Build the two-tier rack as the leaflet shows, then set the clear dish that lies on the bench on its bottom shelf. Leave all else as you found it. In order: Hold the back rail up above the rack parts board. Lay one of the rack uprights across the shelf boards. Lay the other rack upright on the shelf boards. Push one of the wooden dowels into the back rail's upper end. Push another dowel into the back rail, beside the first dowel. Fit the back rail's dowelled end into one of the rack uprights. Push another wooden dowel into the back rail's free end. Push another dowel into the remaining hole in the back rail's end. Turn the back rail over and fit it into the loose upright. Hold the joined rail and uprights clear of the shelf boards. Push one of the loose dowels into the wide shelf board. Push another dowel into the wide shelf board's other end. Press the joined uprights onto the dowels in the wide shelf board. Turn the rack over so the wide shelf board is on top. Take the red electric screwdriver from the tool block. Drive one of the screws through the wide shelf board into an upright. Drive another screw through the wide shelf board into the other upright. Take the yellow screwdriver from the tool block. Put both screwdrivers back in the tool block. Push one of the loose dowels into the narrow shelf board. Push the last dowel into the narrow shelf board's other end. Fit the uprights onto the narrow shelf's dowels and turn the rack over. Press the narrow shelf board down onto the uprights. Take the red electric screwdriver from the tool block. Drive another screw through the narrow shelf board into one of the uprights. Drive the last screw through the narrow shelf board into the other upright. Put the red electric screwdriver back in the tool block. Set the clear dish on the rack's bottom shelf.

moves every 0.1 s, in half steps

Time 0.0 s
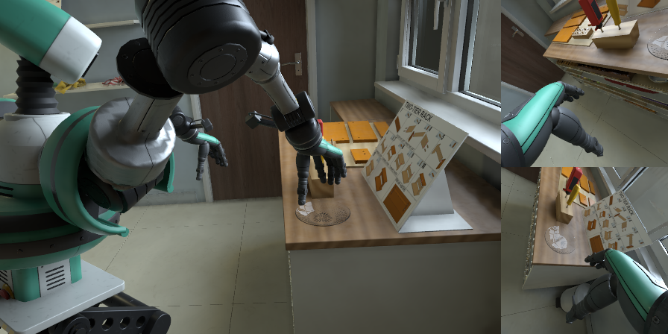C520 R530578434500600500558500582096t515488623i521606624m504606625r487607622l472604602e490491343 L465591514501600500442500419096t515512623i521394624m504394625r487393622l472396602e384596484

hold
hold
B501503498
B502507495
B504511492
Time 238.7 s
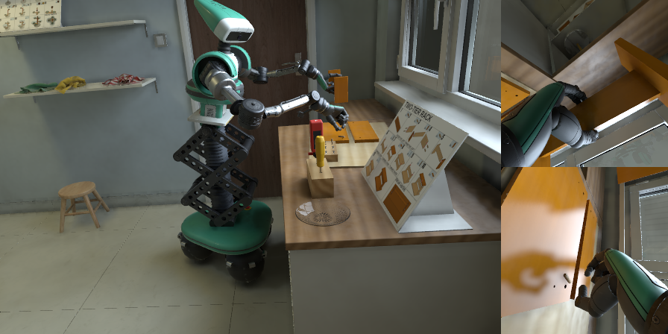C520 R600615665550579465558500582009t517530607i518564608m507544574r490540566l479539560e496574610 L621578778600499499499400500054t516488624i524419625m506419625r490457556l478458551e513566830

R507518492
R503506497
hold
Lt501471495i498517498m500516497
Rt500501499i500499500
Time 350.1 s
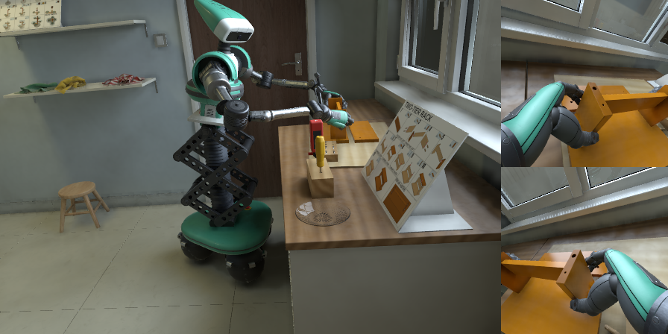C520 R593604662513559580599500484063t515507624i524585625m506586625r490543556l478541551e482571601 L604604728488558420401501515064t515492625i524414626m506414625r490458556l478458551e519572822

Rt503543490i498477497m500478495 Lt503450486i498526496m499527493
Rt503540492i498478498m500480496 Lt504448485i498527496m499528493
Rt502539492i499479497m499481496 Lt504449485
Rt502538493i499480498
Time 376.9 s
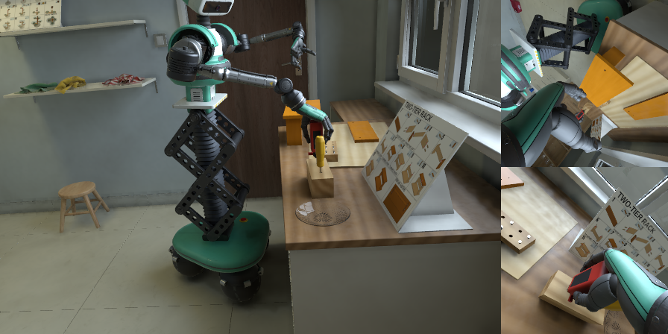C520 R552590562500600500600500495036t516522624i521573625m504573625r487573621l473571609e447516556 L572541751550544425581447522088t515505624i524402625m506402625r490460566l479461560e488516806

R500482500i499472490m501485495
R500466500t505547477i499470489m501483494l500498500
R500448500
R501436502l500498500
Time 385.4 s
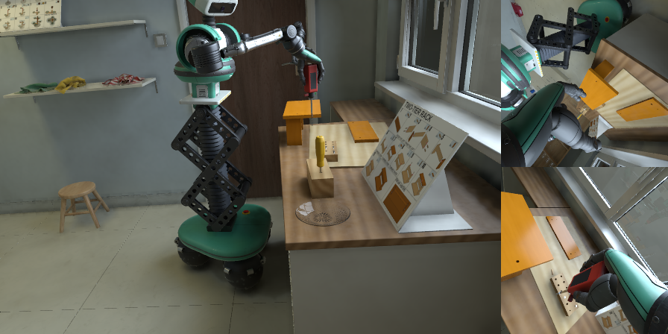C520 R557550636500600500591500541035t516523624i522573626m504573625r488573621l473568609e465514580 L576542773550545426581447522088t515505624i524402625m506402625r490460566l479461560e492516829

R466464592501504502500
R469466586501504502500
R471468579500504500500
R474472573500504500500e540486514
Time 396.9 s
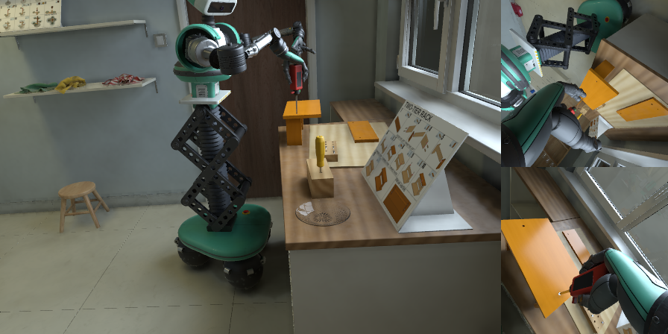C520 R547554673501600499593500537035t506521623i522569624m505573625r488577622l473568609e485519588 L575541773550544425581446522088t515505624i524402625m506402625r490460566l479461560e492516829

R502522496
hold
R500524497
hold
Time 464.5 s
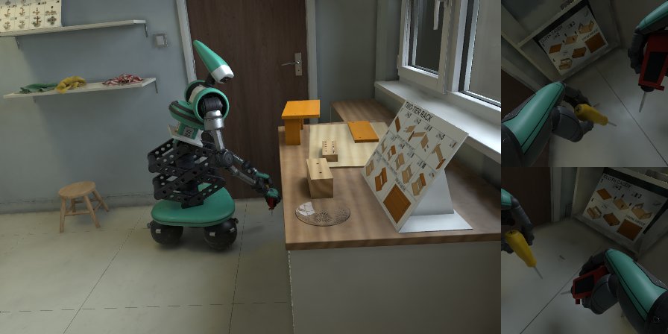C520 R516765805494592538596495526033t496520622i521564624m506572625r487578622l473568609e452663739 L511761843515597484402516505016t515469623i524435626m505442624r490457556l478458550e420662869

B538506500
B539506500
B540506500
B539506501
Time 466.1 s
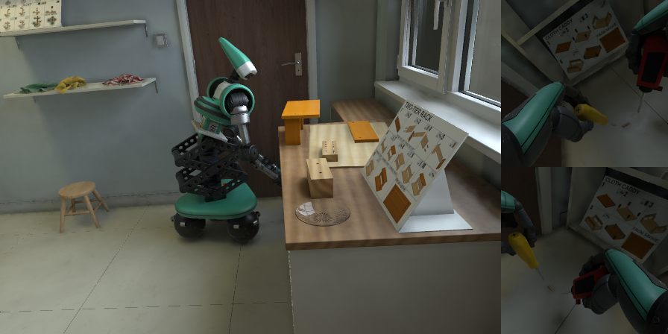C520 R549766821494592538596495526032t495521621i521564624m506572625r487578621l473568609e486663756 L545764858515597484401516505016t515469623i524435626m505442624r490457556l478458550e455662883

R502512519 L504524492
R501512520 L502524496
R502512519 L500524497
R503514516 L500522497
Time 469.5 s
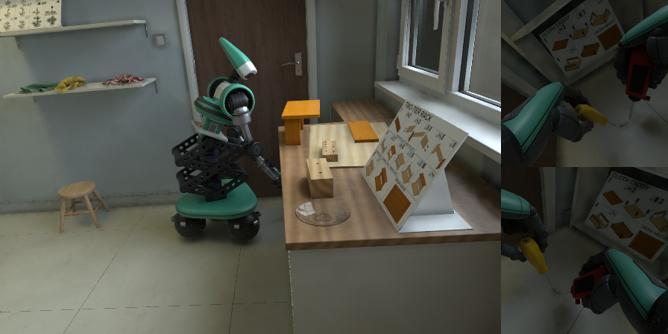C520 R550773828494592538596495526033t497520622i522564624m506572625r487578621l473568609e491662771 L546769857516597484402517505016t514470623i524436626m505442624r490457556l478458550e462662878

R480498498 L480500498 B510498500
R478498498 L476500499 B512497500
R478498498 L478498498 B512497500
R479500496 L479500499 B511498500
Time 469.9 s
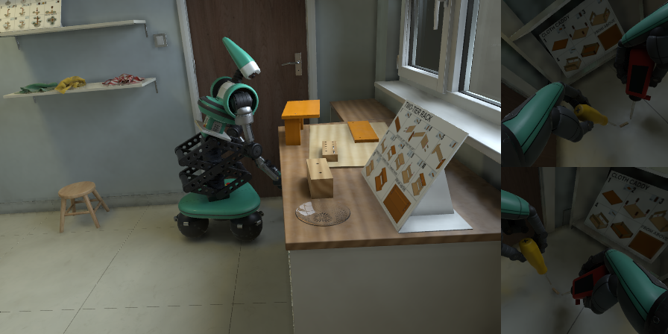C520 R550773827494592538596495526031t494522621i522564624m506572625r487578621l473568609e491663769 L546769857515598484401516505016t514470623i524436626m505442624r490457556l478458550e461663879

R482498499 L482498499 B508499500
B505499500
R494498499
L500498500
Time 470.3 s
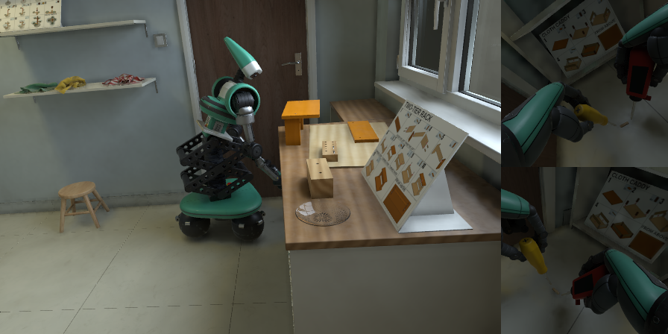C520 R550773828494592538596495526031t493522621i522564624m506572625r487578621l473568609e491664769 L546769857515597484401516505016t514470623i524436626m505442624r490457556l478458550e461663880

Rt520547482i498479491m499483494r501493499
hold
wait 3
Rt521547481
Re505500493
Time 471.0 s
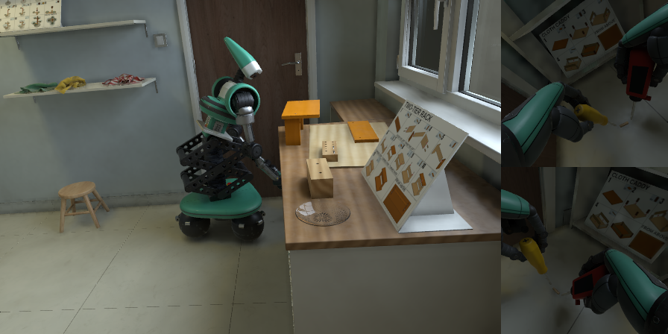C520 R550773828494592538596495526031t494522621i522564624m506572625r487578621l473568609e491664769 L546769857515597484401516505016t514470623i524436626m505442624r490457556l478458550e461663880

hold
hold
R501504502t522548481e515498503 L499504498
R504508505e527496514 L497508500
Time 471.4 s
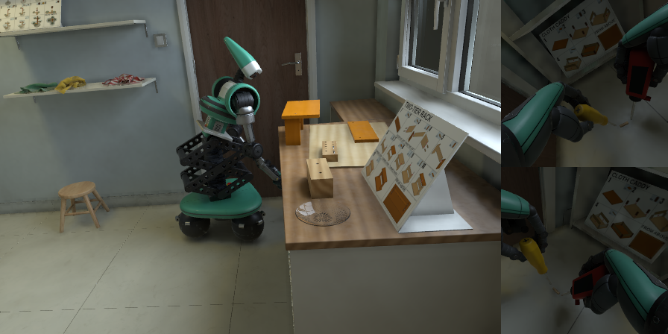C520 R550773828494592538596495526032t494522621i522564624m506572625r487577621l473568609e493663768 L546769857515597484401516505016t514470623i524436626m505442624r490457556l478458550e461663879

R508512504e530496522 L497510500
R505510506e527496524 L499510498
R504508502e521496519 L499508498
R503504500e514496514 L500504500
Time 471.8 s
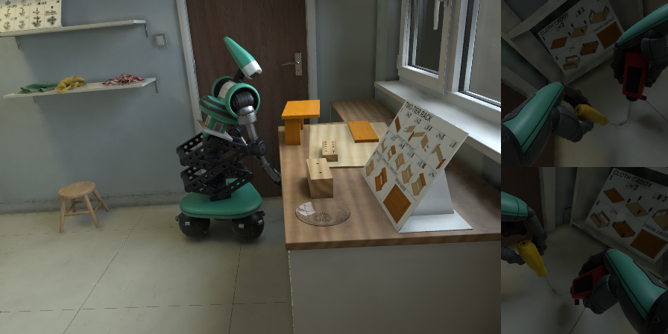C520 R551776829494592538596495526032t495522621i522564624m506572625r487577622l473568609e499662773 L546772857516597484402517505016t514470623i524436626m505442624r490457556l478458550e464663878

Re508500507
hold
hold
hold
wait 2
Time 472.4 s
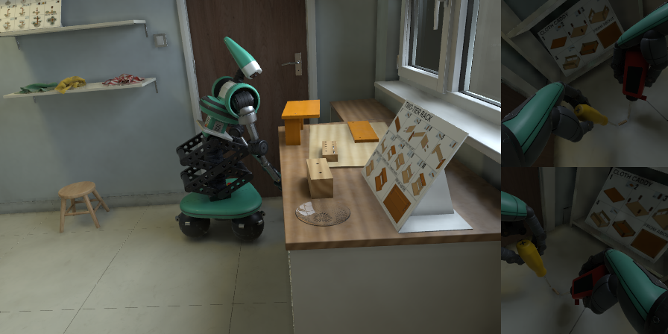C520 R551776828494592538596495526032t495521621i522564624m506572625r487577622l473568609e500662774 L546772857515597484401516505016t514470623i524436626m505442624r490457556l478458550e465663878

hold
R500500500
Rt522548481i498478491r500493499
hold
hold
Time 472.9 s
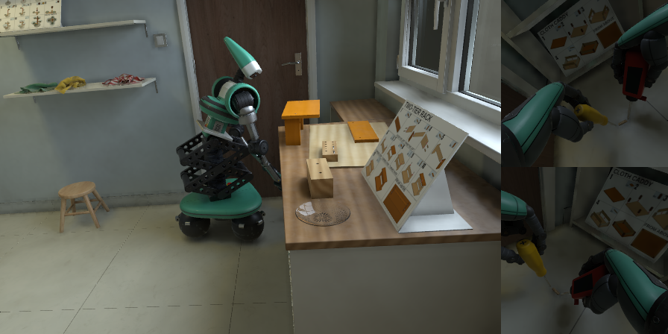C520 R551776828494592538596495526032t496521621i522565624m506572625r487577622l473568609e500661774 L546772857515597484401516505016t514470623i524436626m505442624r490457556l478458550e465663878

hold
L500500500
L500502500
hold
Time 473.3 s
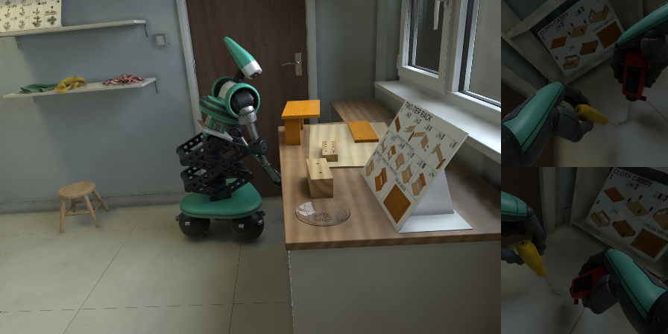C520 R551776828494592538596495526032t497521622i522565624m506572625r487577622l473568609e500661774 L546772857515597484401516505016t514470623i524436626m505442624r490457556l478458550e465663877

L500502500
hold
L502500499
L500502500
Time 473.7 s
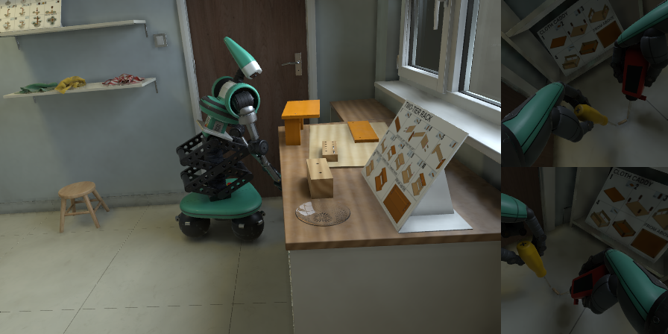C520 R551776828494592538596495526032t497521622i522565624m506572625r487577622l473568609e500661774 L546773857515597484401516505016t514470623i524436626m505442624r490457556l478458550e466663877

L500502500
L500502500
hold
L498502501
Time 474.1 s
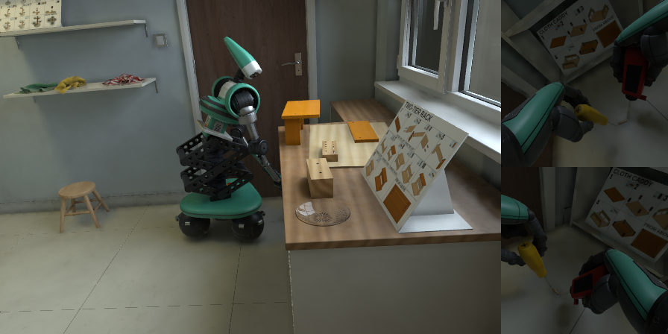C520 R551776828494592538596495526032t497521622i522565624m506572625r487577622l473568609e500661774 L546773857515597484401516505016t514470623i524436626m505442624r490457556l478458550e467662876

hold
L500502500
hold
L500502500
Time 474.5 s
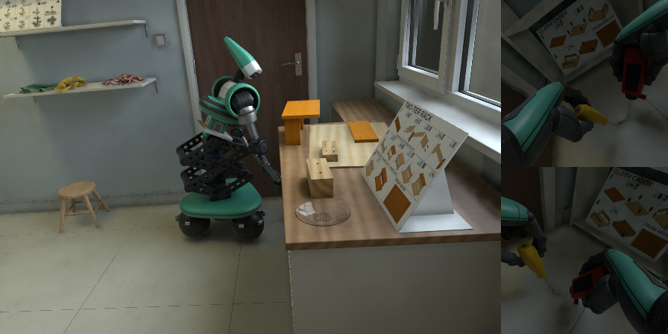C520 R551776828494592538596495526032t497521622i522565624m506572625r487577622l473568609e500661774 L546774857515597484401516505016t514470623i524436626m505442624r490457556l478458550e468662876

hold
hold
R500498500
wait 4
Li495534482m501515492
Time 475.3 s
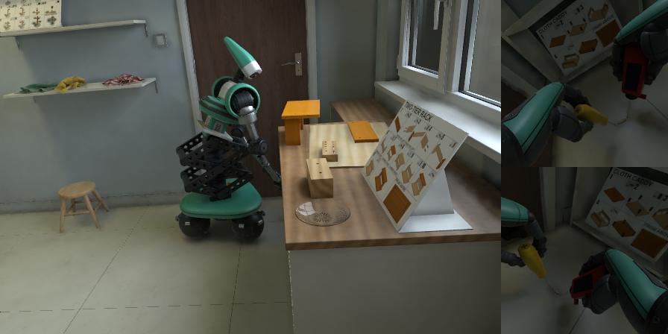C520 R551776828494592538596495526032t497521622i522565624m506572625r487577622l473568609e500662774 L546774857515597484401516505016t514470623i524436626m505442624r490457556l478458550e469662876

hold
hold
R500500500i498477490m500483493r502493499 Lt506457477m498513493
R500502500
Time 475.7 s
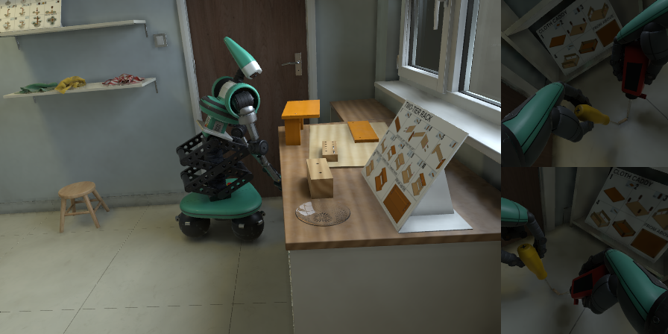C520 R551777828494592538596495526032t497521622i522565624m506572625r487577622l473568609e500661774 L546774857515597484401516505016t515470624i525436626m507441625r490457556l478458550e469662876

hold
R500500500 Lm500515492
R499502498 L500498500
hold
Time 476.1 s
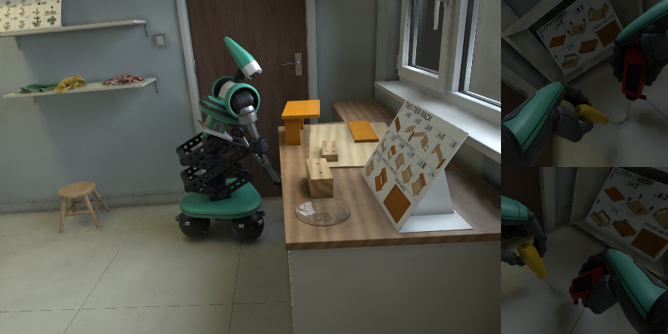C520 R551777828494592538596495526032t497521622i523565624m507571625r488577622l473568609e502661776 L546774857515597484401516505016t515470624i525436626m507441625r490457556l478458550e469662876

R501500502 Lm498514493
R501500502e529486536
R502500499e528484534
R500498500e495502494 Lt508457477m500515492
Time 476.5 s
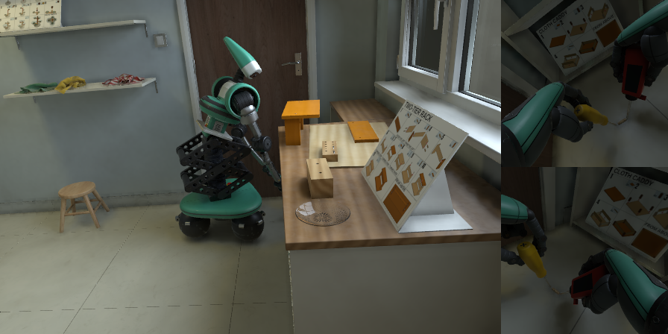C520 R551777828494592538596495526032t497521622i523565624m507571625r488577622l473568609e506658781 L546774857515597484401516505016t514470623i525436626m505441625r490457556l478458550e469662876

Re485510481
Re494506492
R502498499e500502500
Re500502500
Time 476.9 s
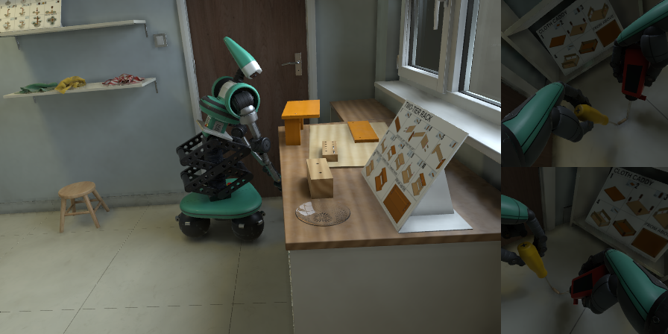C520 R551777828494592538596495526032t497521622i523565624m507571625r488577622l473568609e504660779 L546774857515597484401516505016t515470624i525436626m506441625r490457556l478458550e469662876

Re500502500 L500498500
Re500502500
Re500502500
Re500502500
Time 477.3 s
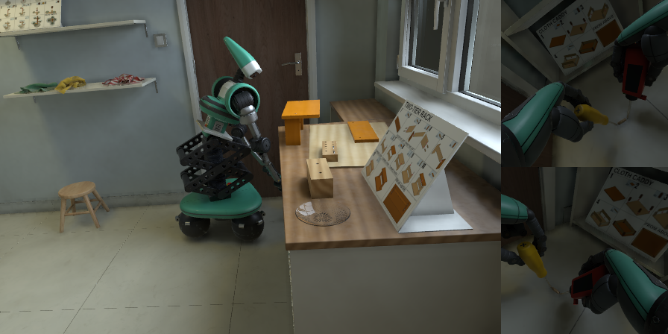C520 R551777828494592538596495526032t497521622i523565624m507571625r488577622l473568609e504660779 L546774857515597484401516505016t515470624i525436626m506441625r490457556l478458550e469662876

Re502502499
Re503502497
R503498500e505500496
Re506500498
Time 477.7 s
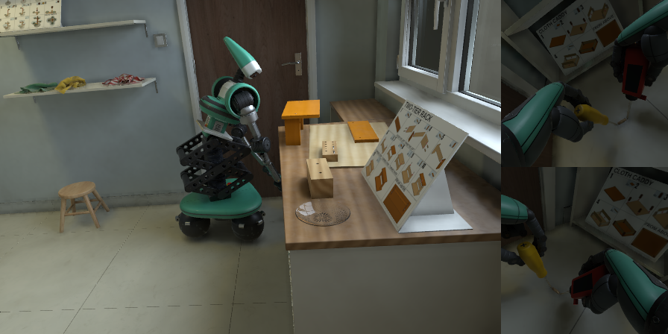C520 R551777828494592538596495526032t497521622i523565624m507571625r488577622l473568609e504660778 L546774857515597484401516505016t515470624i525436626m506441625r490457556l478458550e469662876

Re504500499
R502498499e504500499
Re504500499
Re504500499
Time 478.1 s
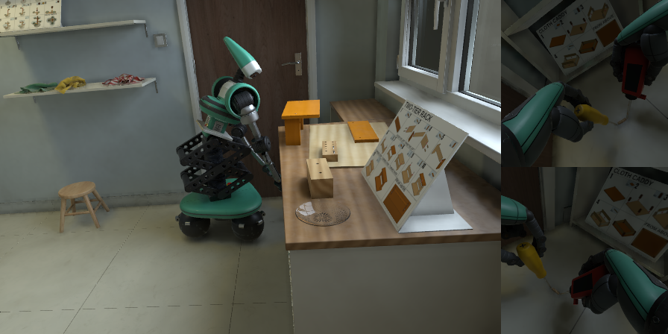C520 R551777828494592538596495526032t497521622i523565624m507571625r488577622l473568609e505659778 L546774857515597484401516505016t515470624i525436626m506441625r490457556l478458550e469662876

Re506500501
Re507500499
Re506500501
Re506500501
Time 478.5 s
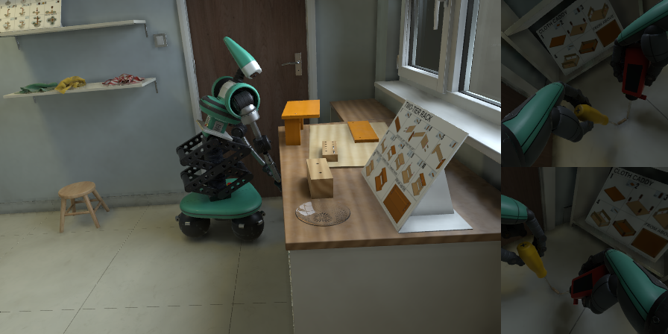C520 R551777828494592538596496526032t497521622i523565624m507571625r488577622l473568609e506659778 L546774857515597484401516505016t515470624i525436626m506441625r490457556l478458550e469662876

R501498502497502500500e503502495 L498498501
R501498504494504499500e499504486 L500496503
R499498508494506499500e493506485 Lt508457477
R500496510493508501500 L503496503
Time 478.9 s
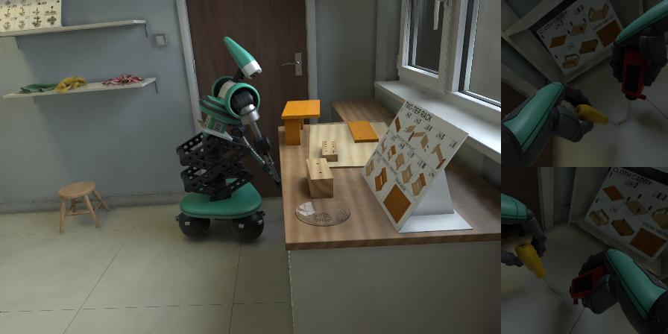C520 R551777829495593535597496524032t497521622i523565624m507571625r488577622l473568609e506660776 L546774857515597484401516505016t515470624i525436626m506441625r490457556l478458550e468662876

R499496508493508501500
R498496507493506498500
L500498500
hold
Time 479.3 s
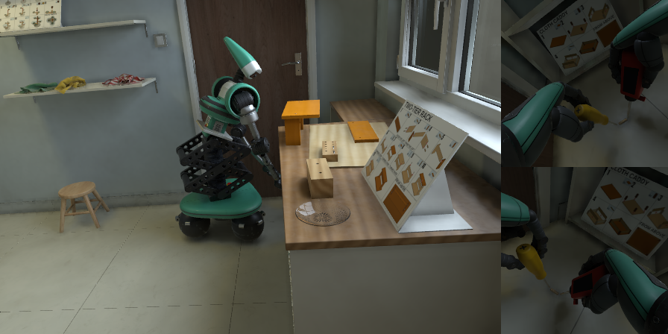C520 R551777831497595532598497520032t497521622i523565624m507571625r488577622l473568609e503661775 L546774858515597484401516505016t515470624i525436626m506441625r490457556l478458550e468662877

hold
hold
hold
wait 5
R501500502 L500498497
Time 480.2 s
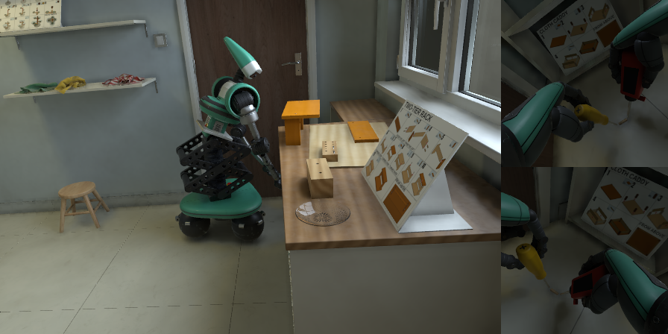C520 R551777831497595532598497520032t497521622i523565624m507571625r488577622l473568609e504661775 L546774858515597484401516505016t515470624i525436626m506441625r490457556l478458550e468662877

R500500503
R498498504 L499500496
R498498504 L499500496
R501500504i497476489 L501498494
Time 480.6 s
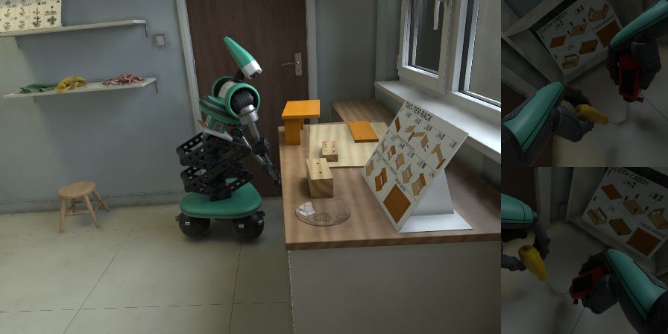C520 R551777831497595531598497520032t497521622i523565624m507571625r488576622l473568609e504660775 L546774857515597484401516505016t515470624i525436626m506441625r490457556l478458550e468662876

R501500504
L500500497
Rt522549480i501476490
hold
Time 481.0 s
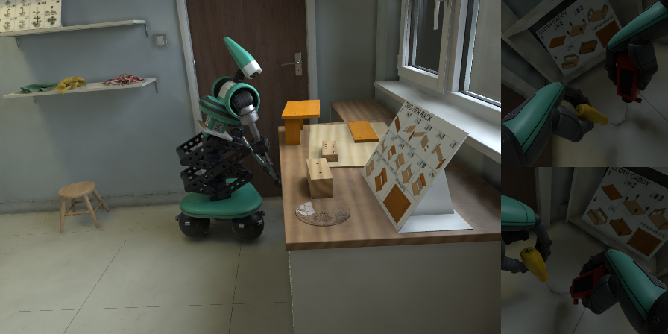C520 R551777832497595532598497520032t497521622i522565624m507571624r488576622l473568609e504660777 L546774856515598484401516505016t515470624i525436626m506441624r490457556l478458550e468662876

hold
R498498501
hold
hold
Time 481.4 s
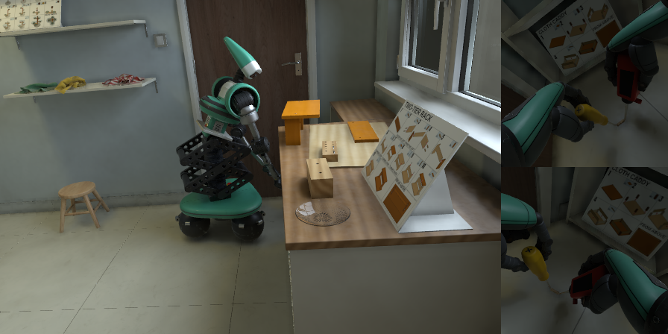C520 R551777832497595531598496520032t498521622i524565624m507571624r488576622l473568609e504660776 L546774856515598484401516505016t516470624i525436626m506441624r490457556l478458550e468662876

hold
R501498502 L499498498
L500498497
R500498503 L500498497
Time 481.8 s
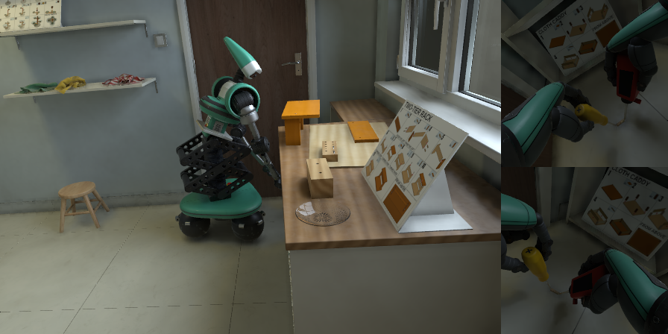C520 R551777832497595531598496520032t498521622i524565624m507571624r488576622l473568609e504660777 L546774856515598484401516505016t516470624i525436626m506441624r490457556l478458550e468662875

R500498503 L500498497
Rt519549480i496476489m498484494r501493499 Lt508457476m499514493
hold
hold
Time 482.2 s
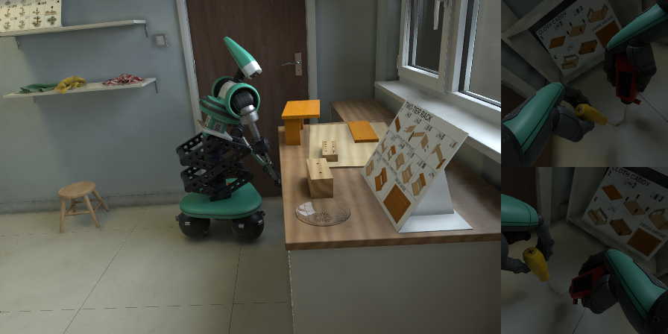C520 R551777832497595531598497520032t498521622i523565624m507571625r488576622l473568609e504660777 L546774856515598484401516505016t516470624i524436626m505442624r490457556l478458550e468662875

hold
hold
hold
hold
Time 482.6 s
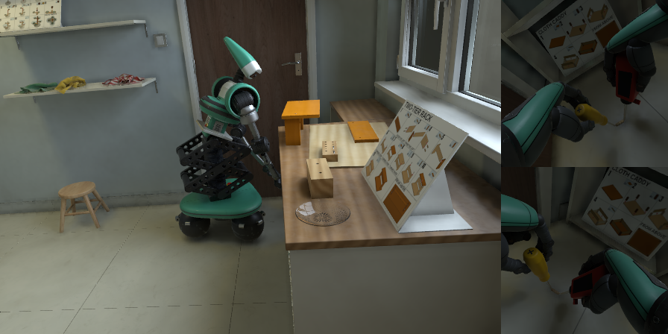C520 R551777832497595531598496520032t498521622i523565624m507571625r488576622l473568609e504660777 L546774856515598484401516505016t517470624i524436626m505442624r490457556l478458550e468662875

R501496502 L500496500
R501494502 L500494500
R500494500 L499494498t506457476
R500492500 L499492498
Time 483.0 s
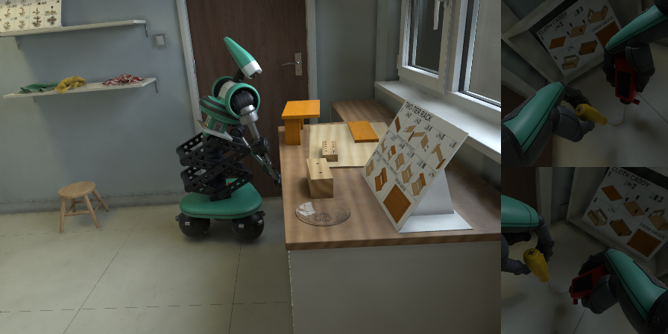C520 R551776832497595531598497520032t498521622i523565624m507571625r488576622l473568609e503661775 L546773856515598484401516505016t517470624i524436626m505442624r490457556l478458550e467662876

R500492500 L500492500
R500492500 L500492500
R500492500 L500494500
L500494500t505457477
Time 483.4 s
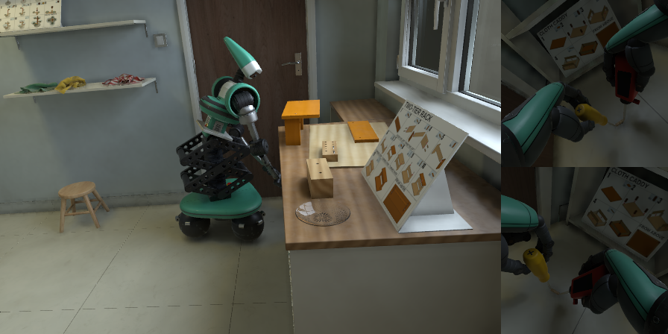C520 R551775832497595531598497520032t498521622i523565624m507571625r488576622l473568609e502661772 L546772856515598484401516505016t517470624i524436626m505442624r490457556l478458550e464663877

R500496500
hold
hold
hold
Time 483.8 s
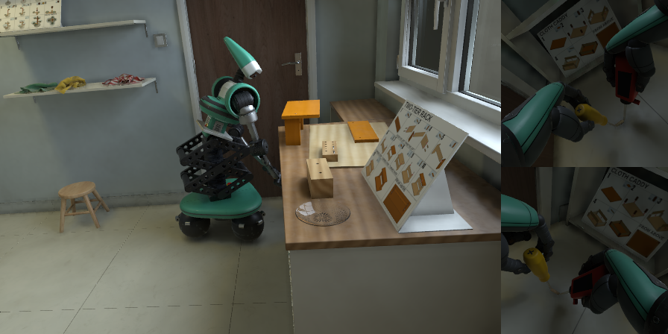C520 R551775832497595531598496520032t498521622i523565624m507571625r488576622l473568609e501662771 L546771856515598484401516505016t516470624i524436626m505442624r490457556l478458550e464663877

hold
hold
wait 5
B497500500
Rt518549480 B488499498
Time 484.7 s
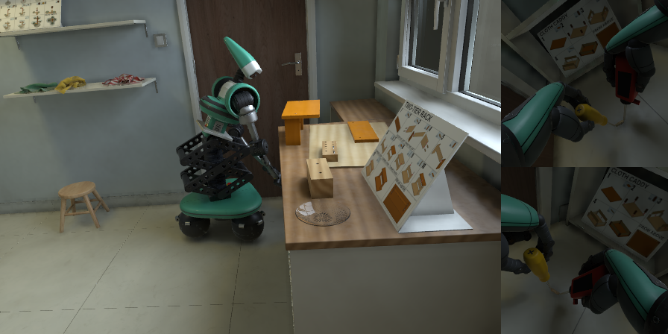C520 R551775832497595531598497520032t498521622i523565624m507571625r488576622l473568609e501661771 L546772856515598484401516505016t516470624i524436626m505442624r490457556l478458550e464663877

Lt504457477 B474498496
L499494498 B461496494
B451495493
B444495492
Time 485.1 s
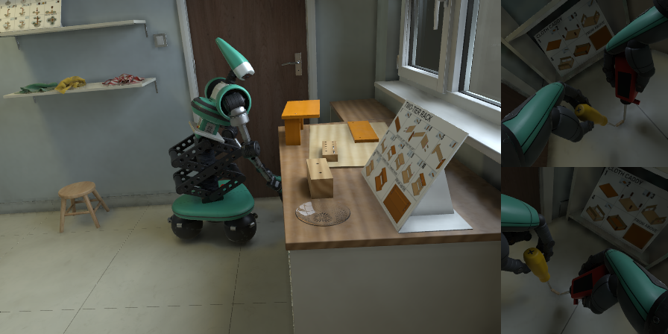C520 R537775825497595531598497518032t497521622i523565624m507571625r488577622l473568609e486661765 L532771848515598484402516507016t515470624i524436626m505442624r490457556l478458550e451663871

B439495491
R500496500 B437495491
B439495491
B445496492
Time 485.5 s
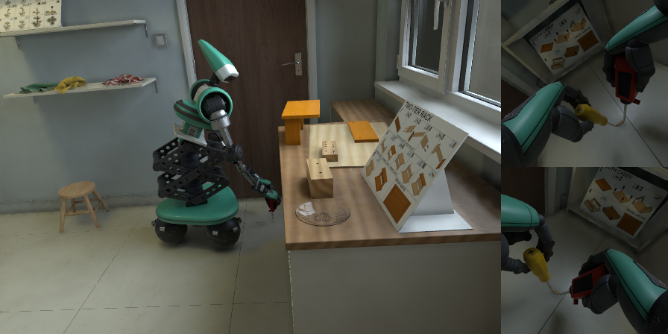C520 R513774813499595532599496516032t497521622i523565624m507571625r488577622l473568609e460662754 L509771836515598483402516509016t515470624i524436626m505442624r490457556l478458550e428663861

B453496493
B463497495
B476498497
B489499498
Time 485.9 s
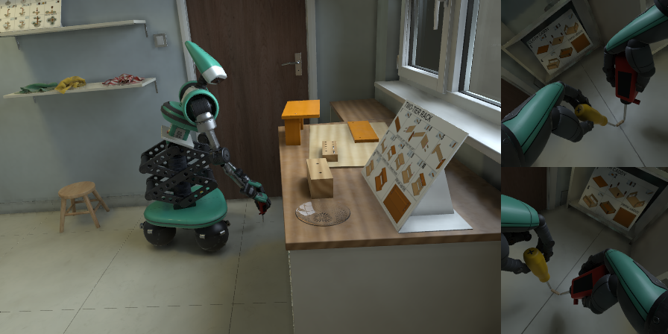C520 R498774806499595532599496514032t497521622i523565624m507571625r488577622l473568609e444662748 L494771830515597483402517511016t515470624i524436626m505442624r490457556l478458550e413663856

hold
hold
hold
hold
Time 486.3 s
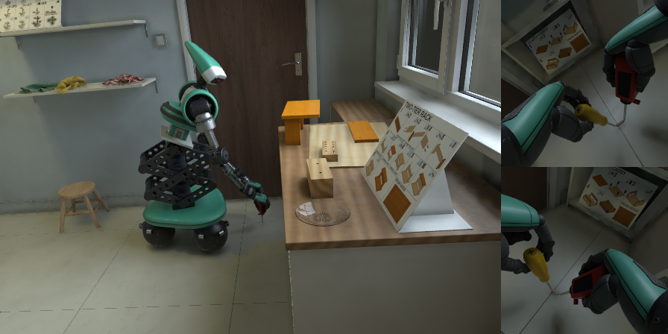C520 R497774806499595532599496514032t497521622i523565624m507571625r488577622l473568609e444662748 L494771829514598483402516511016t515470624i524436626m505442624r490457556l478458550e413663855

hold
hold
hold
R500500500 L502500499
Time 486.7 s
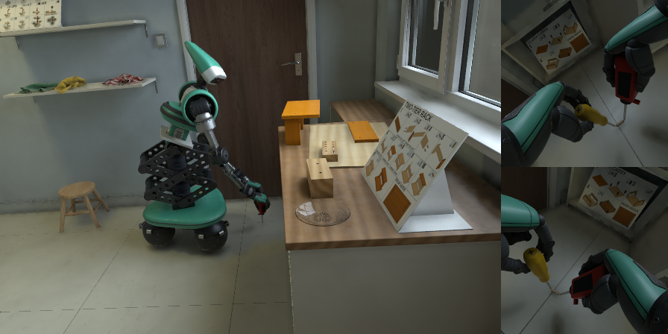C520 R497774806499595532599496514032t497521622i523565624m507571625r488577622l473568609e444662748 L494771829514598483402516511016t515470624i524436626m505442624r490457556l478458550e413663855

R500502500 L502504499
hold
hold
Rt520549480
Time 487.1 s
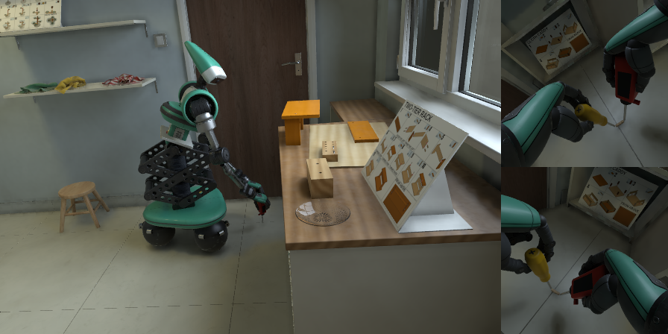C520 R497775806499595532599496514032t497521622i523565624m507571625r488577622l473568609e444661749 L494772829515597483402516511016t515470624i524436626m505442624r490457556l478458550e414663855

hold
hold
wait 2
L499500498
hold
